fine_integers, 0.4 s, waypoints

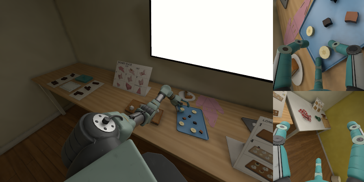R 258 -469 581, 84 -45 -29, -32 -86 40, 142, tips 0 -82 147, 71 41 147, -71 41 147. L 702 290 32, 52 -56 -65, -86 -35 -38, 54, tips 0 35 147, 30 -18 147, -31 -18 147. Base. Head 56 37. Camera 74 73 621, 44 66 -61, 83 -56 0
25849,-46920,58052,21713,-715,14415,14210,0,-8182,14668,7069,4080,14674,-7071,4081,14673,70225,28965,3182,21423,-17048,12568,5434,0,3526,14690,3030,-1753,14669,-3052,-1761,14665,0,0,0,9810,6525

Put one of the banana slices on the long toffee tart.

25816,-46941,58051,21729,-722,14408,14210,0,-8180,14669,7068,4079,14675,-7068,4079,14675,70249,28963,2838,21448,-17052,12566,5489,0,3523,14695,3072,-1768,14678,-3067,-1808,14655,-6,-4,3,9801,6524
